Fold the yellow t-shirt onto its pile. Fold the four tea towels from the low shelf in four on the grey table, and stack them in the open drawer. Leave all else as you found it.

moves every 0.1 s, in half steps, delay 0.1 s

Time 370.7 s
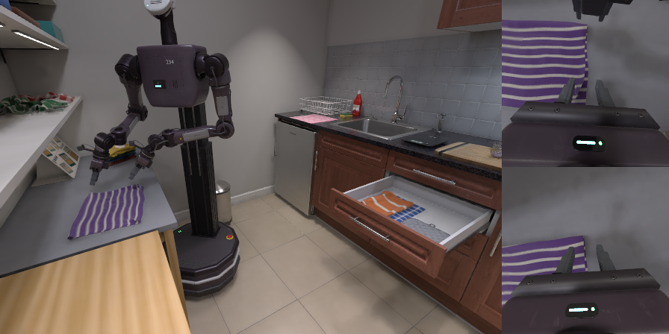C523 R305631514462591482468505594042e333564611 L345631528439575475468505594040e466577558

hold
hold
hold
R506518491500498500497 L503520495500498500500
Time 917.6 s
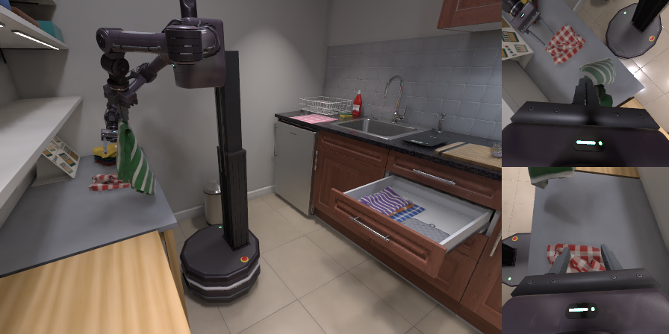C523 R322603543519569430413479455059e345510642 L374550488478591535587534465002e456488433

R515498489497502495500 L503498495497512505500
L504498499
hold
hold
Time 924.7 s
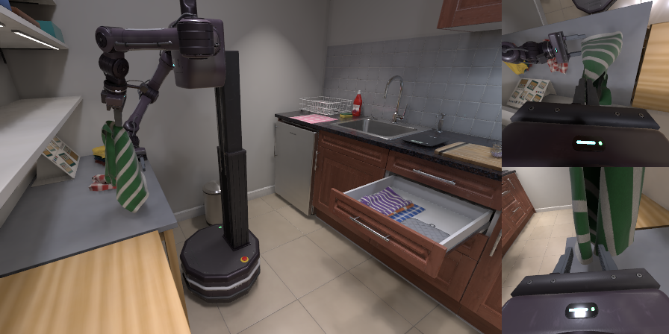C523 R373607491543538418411500454048e354537612 L375551473473593525523531408002e464485433

hold
R501498502500500500487
hold
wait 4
R501500502498500501488
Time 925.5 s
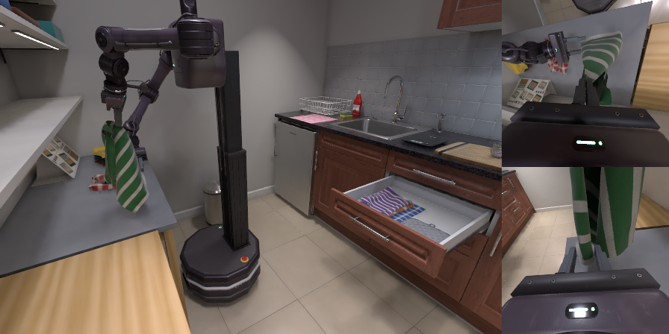C523 R373606491543538418411500454035e354537612 L375551473473593525523531408002e464485433

hold
R503498503500500500500
hold
R501498504500500500490
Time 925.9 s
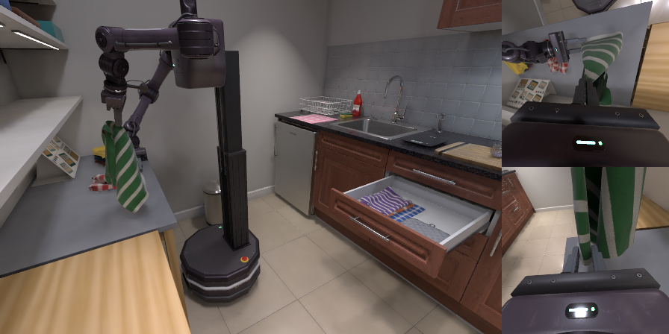C523 R374607491543537418411500454023e354537612 L375551473473593525523531408002e464485433

hold
R501498502500500500497
hold
R501498502500500500503
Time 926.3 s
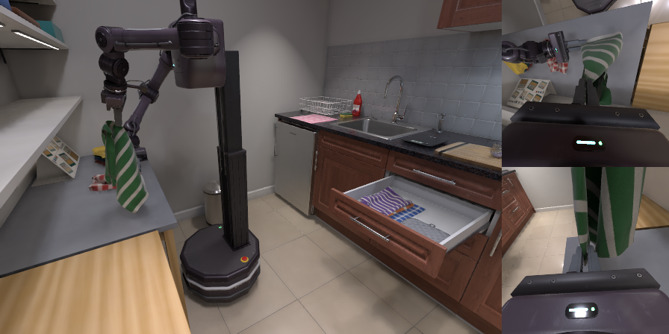C523 R374607491543538418411500454009e354537612 L375551473473593525523531408002e464485433

hold
R501500502500500500495
hold
R503498505500500500494
R501498504500500500494
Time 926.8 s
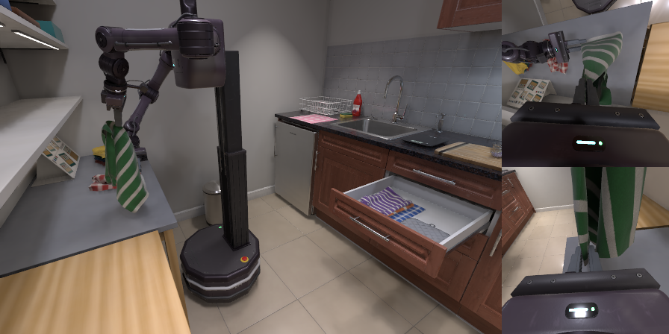C523 R374607491543538418411500454012e354537612 L375551473473593525523531408002e464485433

R501498502498500500494
hold
R501498502500500500495
hold
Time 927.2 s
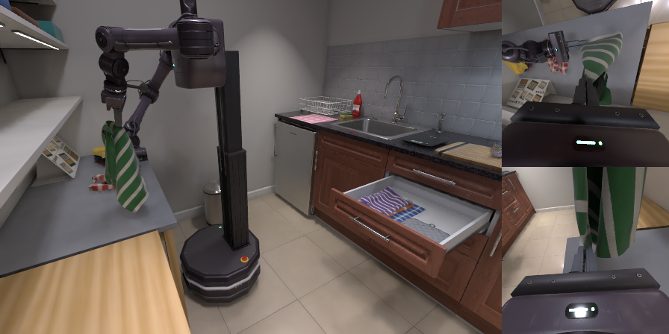C523 R374607491543537418411500454003e354537612 L375551473473593525523531408002e464485433

hold
hold
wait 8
R499496506501500502500 L504498501500498500500
R498494508503500503500 L504500499500496500500
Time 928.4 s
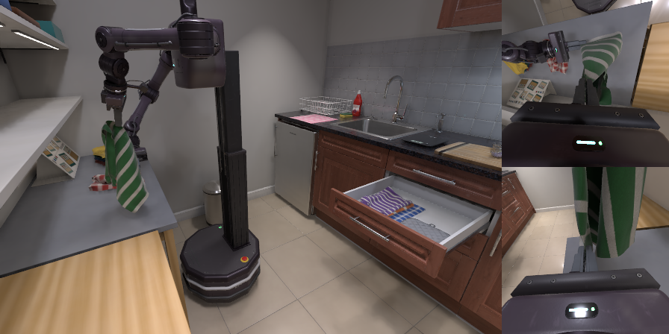C523 R374606492543538418411500454003e354537612 L375551473473593525523531408002e464485433

R497492512505500503500 L506500500500492498500
R496488516505500505500 L509500498503490497500
R494484517507500506500 L510502494505488497500
R493482519509500506500 L512504493505486497500
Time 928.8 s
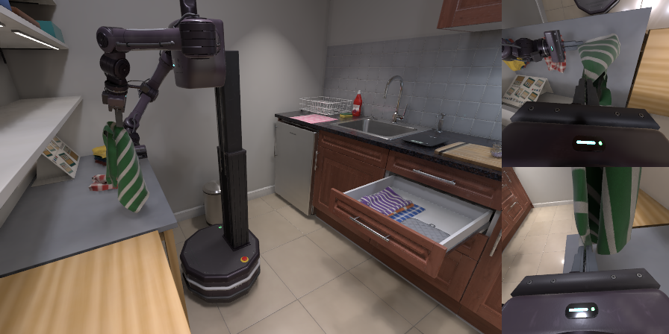C523 R373605494541542419411499454003e353535615 L377552472473593525530532410002e465485433

R493480521510500509500 L513504491503484497500
R490480524512500509500e480474515 L515506491503482495500
R490476524514500510500 L515506491506480493500
R490476524514500510500 L515508491506478493500
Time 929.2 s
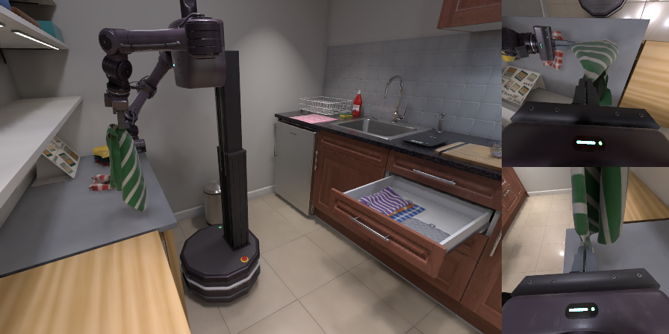C523 R370600498538552423411497454003e349531619 L380553469473593524542534416002e469485433

R490476524514500510500 L514508493505478495500
R492476523514500512500 L514508495505480495500
R493476521514500512500 L511510497505480495500
R493478521514502510500 L511510499505478495500
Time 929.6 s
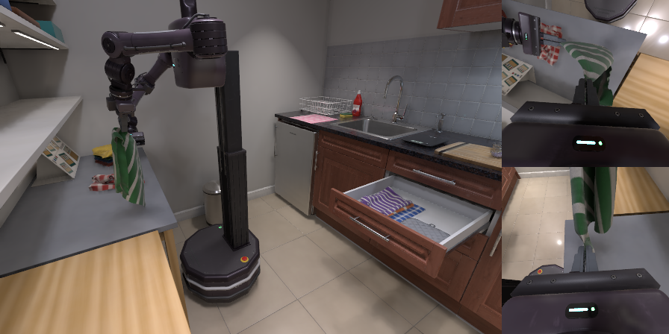C523 R368595503533563430411494454003e346526623 L382555467473593524557536426002e472485434

R493476521514502510500 L510510501505478495500
R493476521514500510500 L508512500503478495500
R493476519514500510500 L508514500503480495500
R494476517514502510500 L508512500503480495500
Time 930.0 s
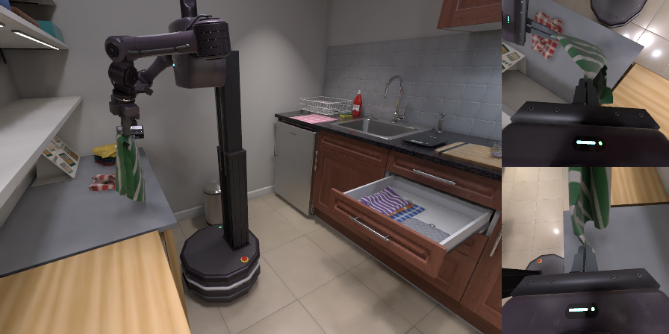C523 R366590507527573437412493454003e343521624 L384558467473593523570536438002e475485434

R494476517514502512500 L510512501504478493500
R493476519514502512500 L510514501506478493500
R495476519514502510500 L508516500505478495500
R498476518516502510500 L508516500503478495500
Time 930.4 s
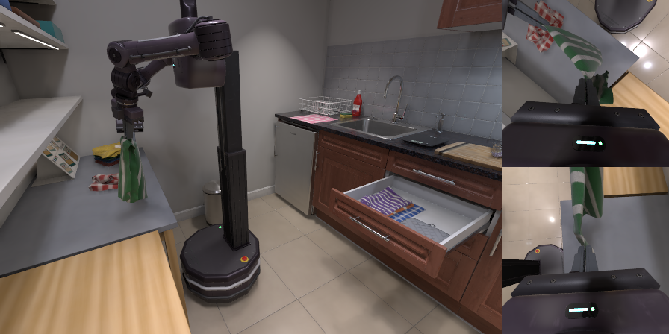C523 R364585511519581445411490455003e340518623 L386562466473594523581534452002e475486435

R498476518516502510500 L508518502503480495500
R498476516514500510500 L508518502503480495500
R498478516512500509500 L508516502503480495500
R499480514513502507500 L508516502503482495500
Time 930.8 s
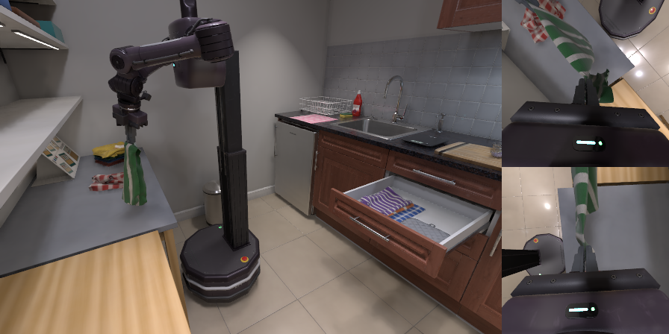C523 R364580514512588454412488454003e337514619 L387566466474594521589532467002e476487435

R499482512513502507500 L507516504503484497500
R499482512511502507500 L505514503503484497500
R501484511509500506500 L505512503503486497500
R499486510507500506500 L503510503501490496500
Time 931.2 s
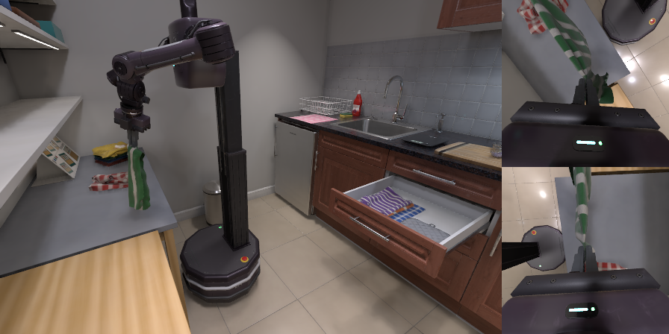C523 R363576516507592461412487455003e335512614 L388570466474594521593530480002e477487435

R500488508505502505500 L503506503500492498500
R500490508505502503500 L501504502500492498500
R500492506505500503500e489482485 L503504503500494498500
R501494504e490480489 L503504503500496498500
